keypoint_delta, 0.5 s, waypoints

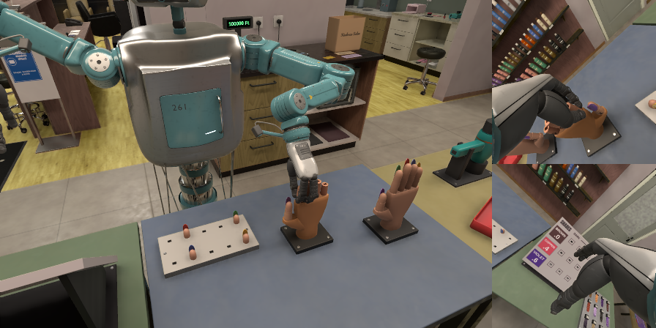R -489 274 526, 0 100 0, 36 0 -93, 96, tips 15 -12 123, 21 106 124, 4 106 125. L 126 472 561, 0 100 -1, -38 0 93, 6, tips 19 -35 124, 23 -55 124, 3 -58 125. Base. Camera 1431, -1 56 83, 100 1 0

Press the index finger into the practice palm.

R500500500 L502473500496501509503501492t500506500i500494500m500494500 B500500500
